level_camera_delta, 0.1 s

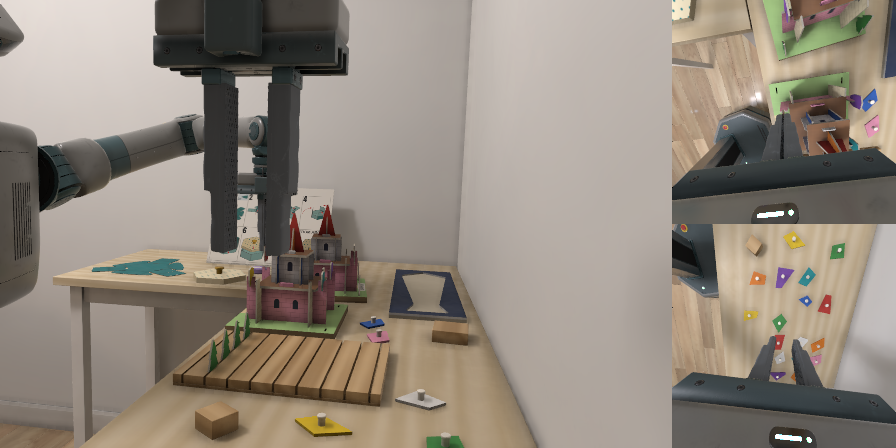R -61 51 372, 0 100 0, 98 0 -21, 30. L -157 181 1170, 0 100 0, 99 0 -15, 2. Base. Camera 340, 0 11 99, 100 -3 0

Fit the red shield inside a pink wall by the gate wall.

R500500499500500500500 L501506503500500500498 B500500500
